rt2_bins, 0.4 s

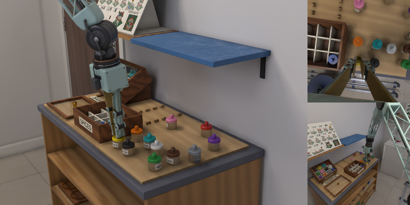R 681 -500 900, 10 0 -99, 1 -100 0, 15. Base. Camera 58 -1771 1480, 49 81 -33, 85 -53 -4

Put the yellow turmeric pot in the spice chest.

0 128 128 129 128 128 128 255 128 128 128
